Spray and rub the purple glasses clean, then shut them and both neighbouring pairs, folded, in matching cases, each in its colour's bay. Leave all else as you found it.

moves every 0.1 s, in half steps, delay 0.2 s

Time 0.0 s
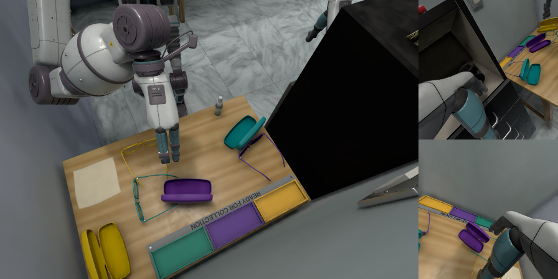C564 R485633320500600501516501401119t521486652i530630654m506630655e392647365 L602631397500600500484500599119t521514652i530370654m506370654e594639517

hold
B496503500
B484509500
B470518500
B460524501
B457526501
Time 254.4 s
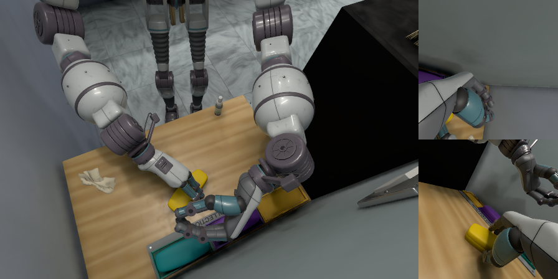C564 R492679298516598488579480443063t522546652i530630654m506630655e394627407 L498623265400505495493433574005t521455653i534430654m509429655e559616402

Rt501515494i500499500m500492501
Rt501515494i500497501m500492501
Rt501515494i500495502
Rt501515494i500494502
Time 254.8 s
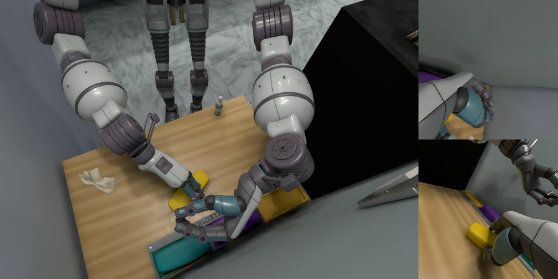C564 R492679298516598488580480443056t523552650i530631653m505627655e394627407 L498623265400505495493433574005t521455653i534430654m509429655e559616402

Rm501493501
Rt500514493
hold
hold
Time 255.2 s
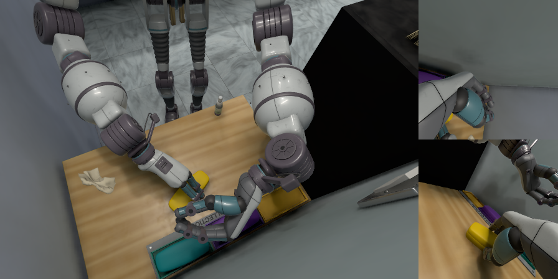C564 R492679298516598488579480443056t523553650i531631653m505627655e394627407 L498623265400505495493433574005t521455653i534430654m509429655e559616402

hold
R500472500 L495480519499498498500e528506516
R508446501500502500500 L491460540498498494500e542512530
R538428500500508500500 L487436564497500490500e547516539
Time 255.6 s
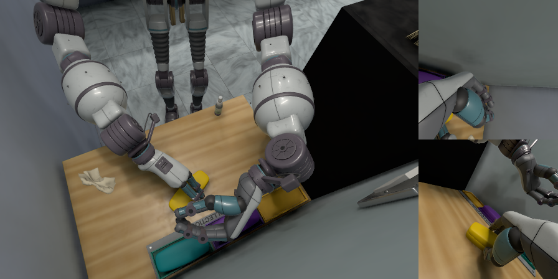C564 R492676297516598488579480442056t522553650i531631653m505628655e394627407 L498620267400506494492433574005t521455653i534430655m509429655e561616404

R572432503500512500500 L483422581494500487500
R601442501500516500500 L483420591495500484500
R614456498500520500500 L486420594494500479500
R622472499500522500500e595504480 L485424597493502475500
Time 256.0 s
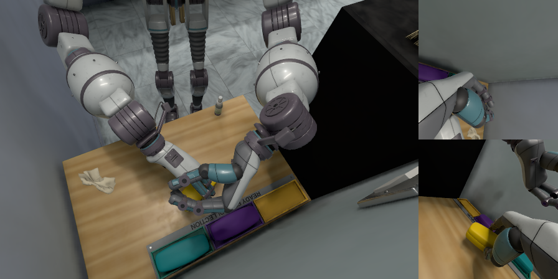C564 R505664298515598487575480436056t522553650i531631653m505628655e403627404 L495607282401515492484437576005t521455653i534430655m509429655e571620413

R624486500498524501500e595498480 L489430601490502472500
R625492499497524500500 L490434606489500468500
R627500501497522500500 L494440610488500463500
R625512502498522501500 L504450613488500456500
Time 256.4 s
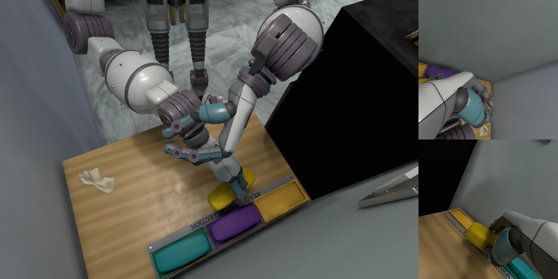C564 R534660297513598485561481423056t522553650i531631653m505628655e424628400 L492591305408538488469449580005t521455653i534430655m509429654e582619419

R625520502498522501500e604478486 L512460611485500450500
R622534502497522500500e576454457 L521478593483500447500
R610542496497520500500e563442444 L528494570483500447500e562448494
R586544498497514500500e555446453 L534510536488500456500e556450493
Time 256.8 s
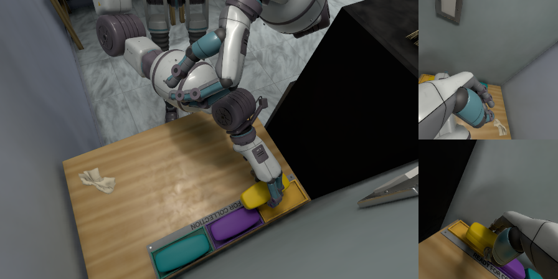C564 R560665297509598483548481414056t522553650i531631653m505628655e447623397 L497585327427566480453473584005t521455653i534430655m509429654e593612420

R558540499500510500500e541458465 L538518508492500468500e540464499
R527524499e521476481 L526514497496500483500
R509506498499502498500e505492493 L509504498499500493500
hold
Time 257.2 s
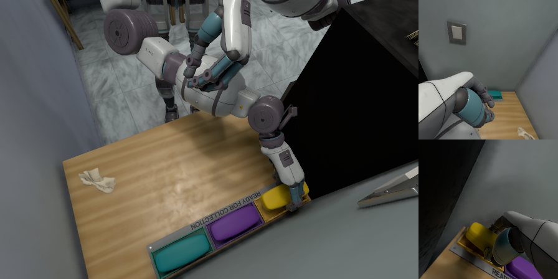C564 R571671297508598483542481411056t522553649i531631653m505628655e456614389 L503588329441577475448488584005t521455653i534430655m509429654e602605420

L497500500
hold
hold
hold
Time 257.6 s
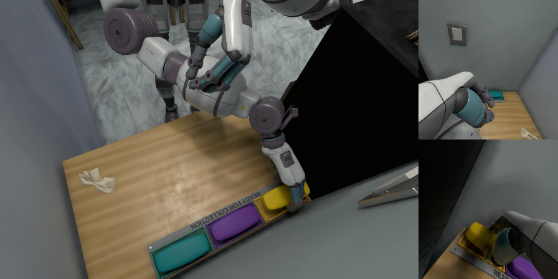C564 R570671296508598482542480411056t522553650i531631653m505628655e456614389 L503588329442578475448488584005t521455653i534430655m509429654e602605420

hold
R496506495500494500500e491494492
R492514491500490500500e483488483
R491518489499490498500e482486481
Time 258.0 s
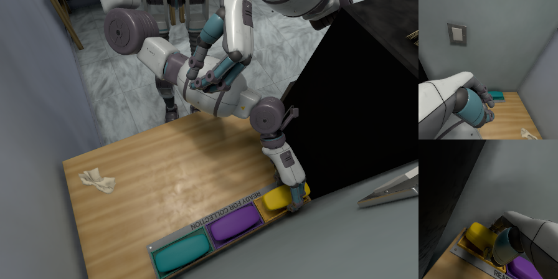C564 R570672296509598482544480413056t522553650i531631653m505628655e455613388 L503588329442578475448488584005t521455653i534430655m509429654e602605420

R496518495499494498500e487488484
R496518498e494490489
R498518501500498500500e498492491
R500510500e501496494
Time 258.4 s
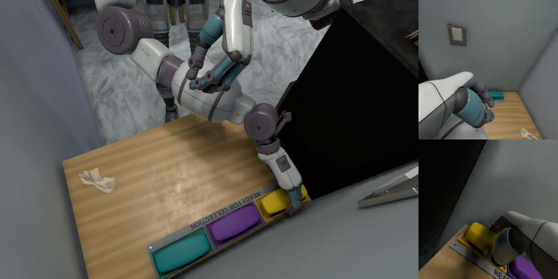C564 R569676295510598482547480414056t522553650i531631653m505628655e453611385 L503589329442578476448488584005t521455653i534430655m509429654e602605420

hold
hold
hold
Rt500496500i500499500m500499500
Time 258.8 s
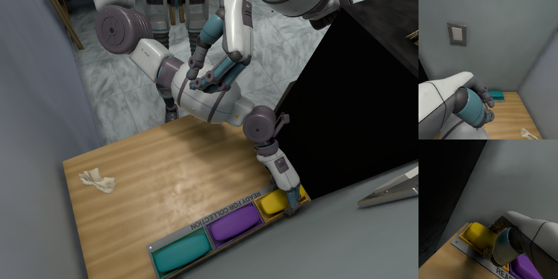C564 R569677295510598482548480415056t522553650i531631653m505628655e453610384 L503588329442578476448488584005t521455653i534430655m509429654e602605420

Rt501494500i500499500m500499500
Ri500501500m500500501
Rt502497499i500501500m500500501
Rt500500501m500500499
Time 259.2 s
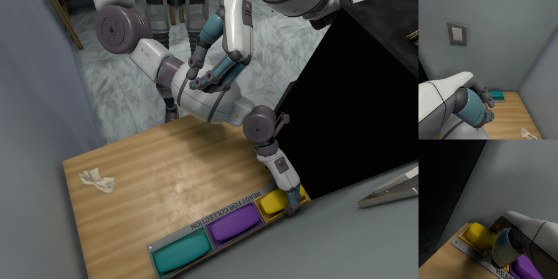C564 R569677295510598482548480415061t523548650i531631653m505628656e453610384 L503588329442578476448488584005t521455653i534430655m509429654e602605420

Rt499501501i500499500m500500499
Rt499502501
hold
hold
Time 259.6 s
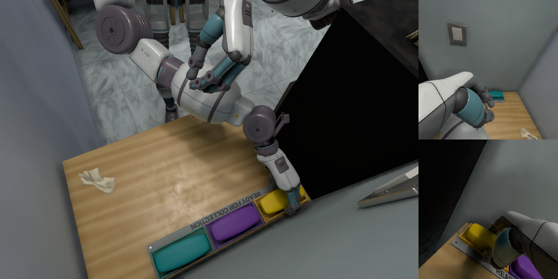C564 R569677295510598482548480415060t523548650i531631653m505628655e453610384 L503588329442578476448488584005t521455653i534430655m509429654e602605420

hold
R500482500e492486483 Lt500503500i500496500m500496500
R498462501500502500500e479474471 Lt500507500i500493500m500493500
R490440510e463480473 Lt500510500i500490500m500490500
R480442523503500500500t499497501 Lt500511500i500489500m500490500
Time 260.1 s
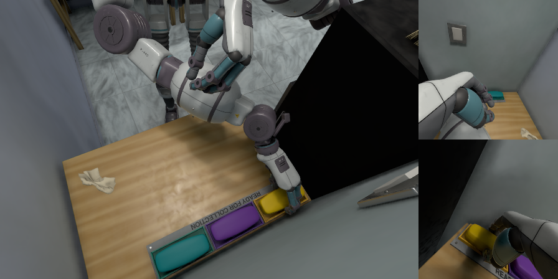C564 R569673295510598482548479415060t523549650i531631653m505628655e451608381 L503588329442578475448488584012t521458653i534426654m509426654e602605420

R485460520t499495502 Lt500511500i500489500m500489500
Rt499494502 Lt500511500i500489500m500489500
R500498500 Lt500511500i500489500m500489500
Lt500511500i500490500m500490500
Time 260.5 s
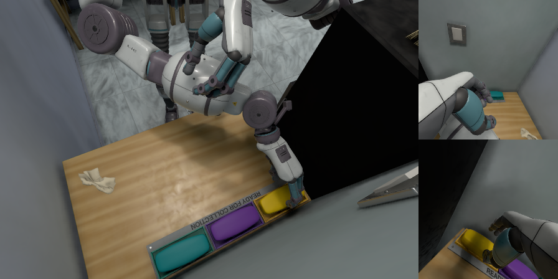C564 R566665298510598483548480414065t522544652i531631653m505628655e444607380 L503588329442578476448488584043t521473653i534410654m509410654e602605420

Rt500499501 Lt500511500i500490500m500490500
Rt500499501 Lt500511500i500490500m500490500
Lt500511500i500489500m500489500
Lt500511500i500489500m500489500
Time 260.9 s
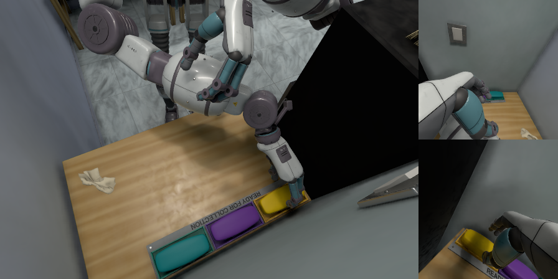C564 R566665298510598483548480414067t521542653i531631653m505628655e444607379 L503588329442578476448488584067t521485653i534398654m509398654e602605420

Lt500511500i500489500m500489500
Lt500511500i500490500m500489500
Lt500511500i500490500m500489500
Lt500511499i500490500m500490500
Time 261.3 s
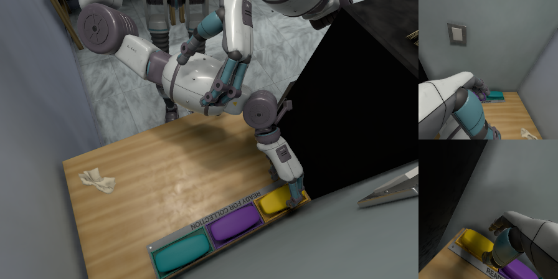C564 R566665298510598483548480414067t521542653i531631653m505628655e444607379 L503588329442578476448488584099t521502654i534382655m509382655e602605420

Lt501510498i500491499m500490500
R500498500t500491501i501493502m502486501 Li500494499
R483488517t500467500i503480502m504480499
R459472541t500465500i503485502m503487499
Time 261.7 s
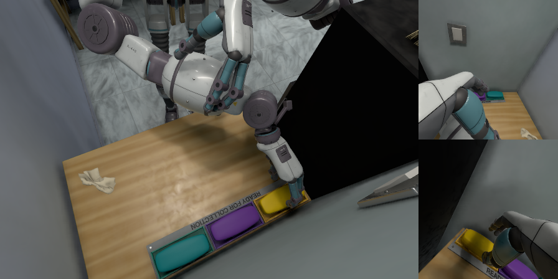C564 R566665298510598483548480414066t521540654i531629653m506624656e444607379 L503588329442578476448488584119t522513652i534371654m510371655e602605420

R434468556t500472499i502494500m501500499
R423472557500498500500t500483499i500504499m500508500e402518509
R412482553t500487499i500507499m500510500e395512510
R405494548501496502500t500489500i500509500m500510500e392510515
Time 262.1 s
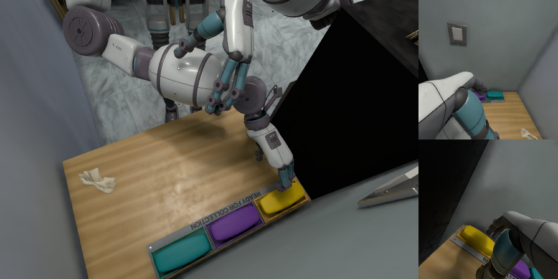C564 R552658309510598482548479415096t521500654i534617655m509617655e428611381 L503588329442578476448488584119t522514652i534370654m510370655e602605420

R403500545t500489499i500507501m500510500e392508523
R401500543503496500500t500492499i500505500m500509500e394504524
R401498543503496500500i500505499m500505500e395500526
R404500544501496502500e397496529
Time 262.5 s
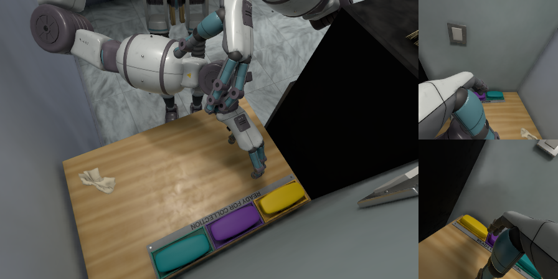C564 R535657318510598482550479416118t521488652i534626655m509628655e405613386 L503588329442578476448488584119t522514652i534370654m510370655e602605420

R433500531
R470500514
R495502504
hold
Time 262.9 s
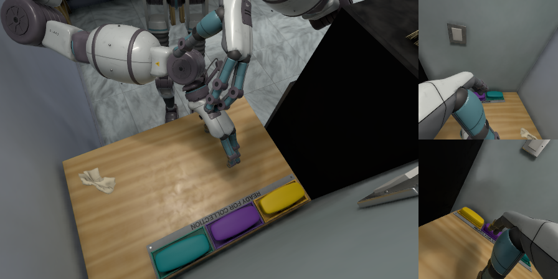C564 R520657324511598482551479417119t521486652i534630654m509630655e391613390 L503588329442578475448488584119t522514652i534370654m510370655e602605420

hold
hold
hold
R498500501 L498500501
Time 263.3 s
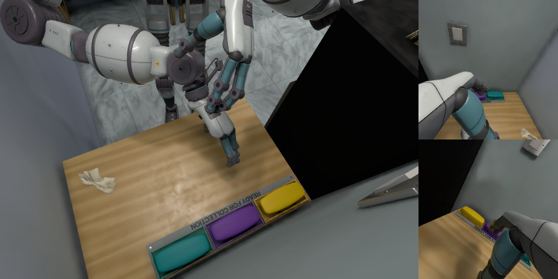C564 R520657324510598483552480417119t521486652i534630654m509630655e391612390 L503588329442578476448488584119t522514652i534370654m510370655e602605420

L498500501
R500502500
hold
hold
hold
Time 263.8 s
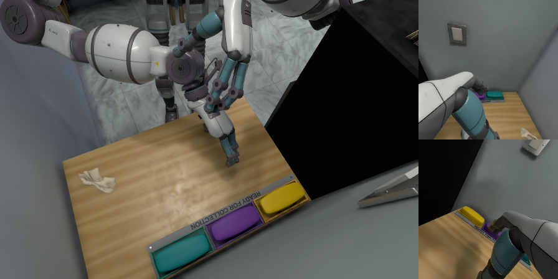C564 R520657324510598483552480417119t521486652i534630654m509630655e391613390 L503588329442578476448488584119t522514652i534370654m510370655e602605420

hold
R481500508500498500500
R464498516
R469498512
hold
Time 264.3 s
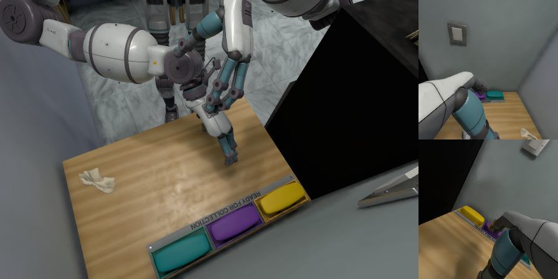C564 R516657326510598483552480417119t521486652i534630654m509630655e386612392 L503588329442578476448487584119t522514652i534370654m510370655e602605420

R500500500
hold
hold
hold
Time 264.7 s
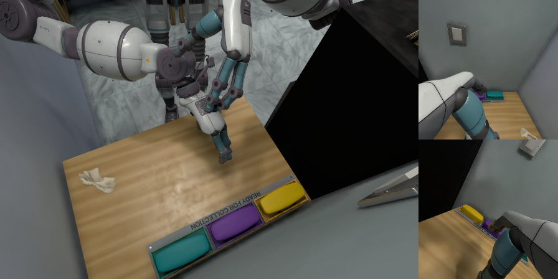C564 R515657327510598483552480417119t521486652i534630654m509630655e385612393 L503588329442578476448488584119t522514652i534370654m510370655e602605420

R500500500
L500500500
hold
hold
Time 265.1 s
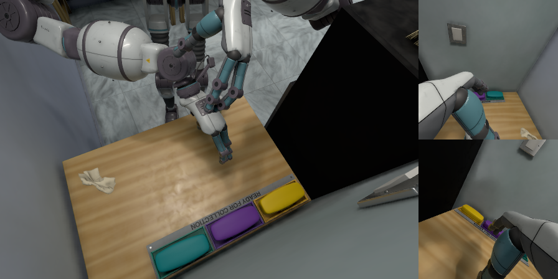C564 R515657327510598483552480417119t521486652i534630654m509630655e385612392 L503588329442578476448488584119t522514652i534370654m510370655e602605420

hold
L500500500
hold
hold
hold
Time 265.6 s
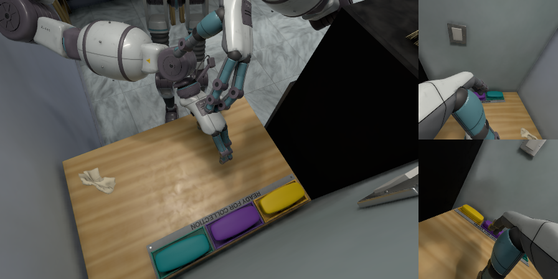C564 R515657327510598483552480417119t521486652i534630654m509630655e385612392 L503588329442578476448488584119t522514652i534370654m510370655e602605420

hold
hold
hold
hold
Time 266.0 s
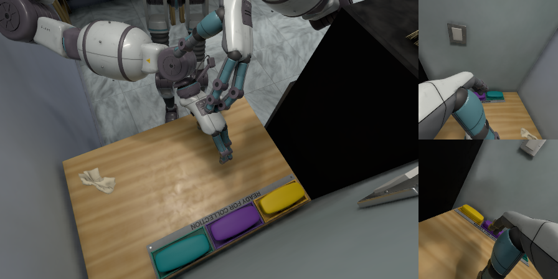C564 R515657327510598483552480417119t521486652i534630654m509630655e385612392 L503588329442578476448488584119t522514652i534370654m510370655e602605420

hold
hold
hold
hold
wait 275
done
